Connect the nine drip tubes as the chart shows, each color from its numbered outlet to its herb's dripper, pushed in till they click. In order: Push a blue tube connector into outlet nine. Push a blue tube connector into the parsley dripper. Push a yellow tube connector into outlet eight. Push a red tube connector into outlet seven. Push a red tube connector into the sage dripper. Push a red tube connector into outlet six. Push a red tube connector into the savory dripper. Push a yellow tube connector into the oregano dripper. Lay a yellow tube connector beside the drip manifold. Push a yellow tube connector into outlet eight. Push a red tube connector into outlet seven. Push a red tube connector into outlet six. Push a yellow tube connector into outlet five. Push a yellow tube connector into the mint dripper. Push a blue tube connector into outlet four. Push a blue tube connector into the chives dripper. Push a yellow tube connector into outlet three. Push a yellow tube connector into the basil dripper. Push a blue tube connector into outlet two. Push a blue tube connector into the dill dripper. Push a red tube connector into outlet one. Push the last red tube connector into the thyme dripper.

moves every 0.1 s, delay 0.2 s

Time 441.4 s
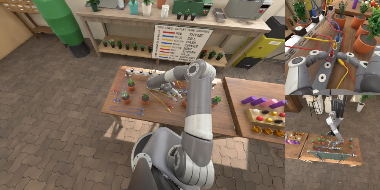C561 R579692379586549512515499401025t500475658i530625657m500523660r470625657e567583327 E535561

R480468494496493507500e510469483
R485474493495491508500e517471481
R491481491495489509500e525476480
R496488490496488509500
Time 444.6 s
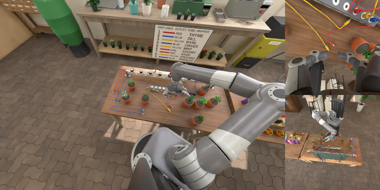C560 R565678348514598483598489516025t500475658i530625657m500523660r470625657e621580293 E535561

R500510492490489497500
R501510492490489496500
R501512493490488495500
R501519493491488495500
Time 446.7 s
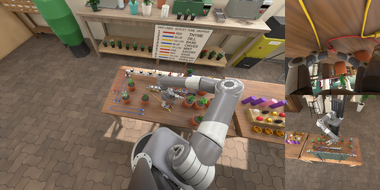C560 R567709340539583461581488557025t500475658i530625657m500523660r470625657e607602314 E535561

R500503500
hold
hold
hold
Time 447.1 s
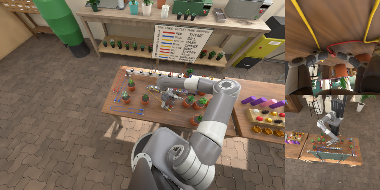C560 R567711341539583461581488557024t500476657i530625657m500523660r470625657e607604315 E535561

hold
Rt500504501m500495500
hold
Rt500504500m500495500
Rt500504500m500495500
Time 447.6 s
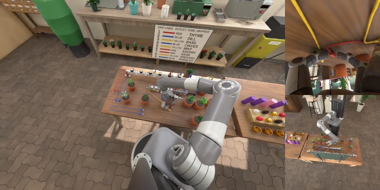C560 R567711341539584461582488557023t500476658i530625657m500522660r470625657e607604315 E535561

Rm500495500
Rt500503500m500495500
Rt500504500m500495500
Rt500502498m500495497r500499501
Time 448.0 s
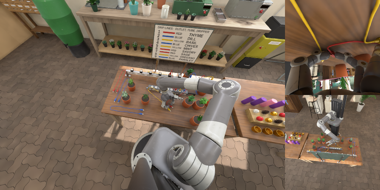C560 R567711341539584461581488557011t500480658i530625657m500515660r470625657e607604315 E535561

R501499500t500503498i500498502m500494497r500496503
R501497500t500503498i500497503m500494497r500495504e501499499
R501489500501500500500i500496503r500495504e504495496
R500479500502501501500t500504498i500496504m500494497r500494505e507485492
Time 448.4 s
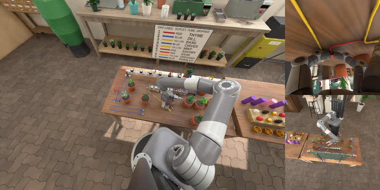C560 R567711341539583461581488557007t500482657i530625657m500512660r470624658e607603315 E535561

R500467501505502504500t500505498i500495504m500493497r500493505e511475486
R499457503508503506500i500492506m500493496r500492506e518469477
R500451505510505507500t500506497i500492506m500492496r500492505e522468470
R501450506511506508500i500493505m500491495r500492505e523470466
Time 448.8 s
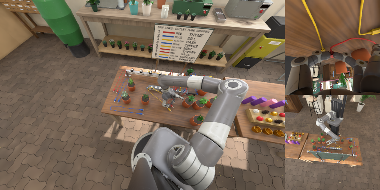C561 R567700341535587466583488554007t500482658i530619662m500512660r470615665e613593308 E535561

R502454508512507508500t500507497i500494504m500490495r500494504e522475465
R504462510512508508500t500507496m500489494e520482467
R505468512512508507500t500508496m500488494r500499501e519488469
R506472513512509507500i500498501m500487493e517493471
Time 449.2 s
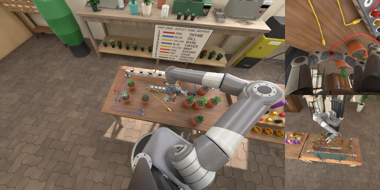C560 R567681344524595478588488546007t500482658i530611668m500512660r470607670e620584297 E535561

R507474514513509506500t500509495i500498501e515494472
R508474514513509505500i500497502m500486492r500498501e514496473
R508474514513509505500t500508496i500494503m500488493r500495503e513497474
R507475514513509504500i500493504r500493504e511497476
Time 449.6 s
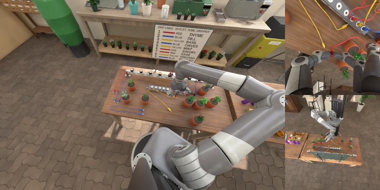C560 R569668350512599495594490532006t500482658i530607670m500512660r470606670e627580284 E535561

R507475513514510503500i500494503r500493504e509496477
R506475513514509503500i500494503e508497478
R507475514514509503500i500495502r500496502e507497480
R507477515514510502500i500496502e506497482
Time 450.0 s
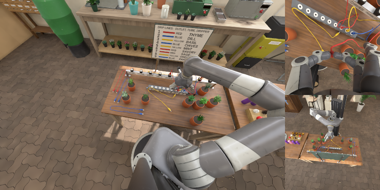C561 R572657357507599514598491516006t500482658i530601674m500512660r470600674e632578273 E535561

R508480516514510501500i500497501e504497486
R509485518514510500500t500509495m500486492r500498500e502499491
R511491521513511500500m500487492e501500496
R512495523513512499500t500510494m500485491r500498500e499499500
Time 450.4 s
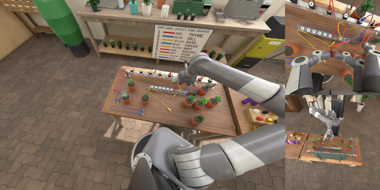C560 R575646364507594533600492500006t500482658i530596676m500512660r470597676e634577266 E535561

R512496524513512498500t500512493m500482489e497497504
R512496524512512498500t500513492m500480487e496496507
R513496524512512497500t500515491m500478486e495495510
R513497524513513496500t500516490m500476484r500501500e493495513
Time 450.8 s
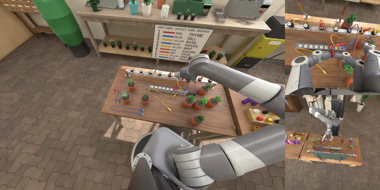C560 R581643375517585550597493478006t500482658i530594676m500512660r470594676e633575267 E535561

R511498523513513496500m500475484e490494516
R510499523512512495500e488494520
R507506520511512494500e485495525
R499518514510513494500e481497533
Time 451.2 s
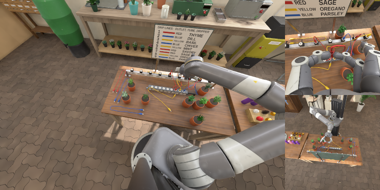C560 R586641385530575559592494461006t500483659i530594676m500512661r470595676e631574271 E535561

R491531508509513494500e477502541
R485541502508513494500e473507547
R482547496507512494500e470513549
R481546491505509495500e470517545
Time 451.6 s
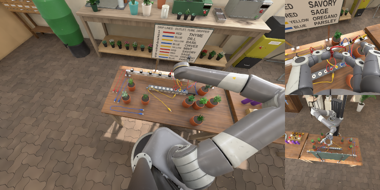C560 R587648391546563562582494444006t500482659i530594676m500512661r470595676e623573285 E535561

R482544487504507496500e474518537
R484541484503505497500e477519531
R486539483501503498500e484521524
R489538484501501499500e489522519
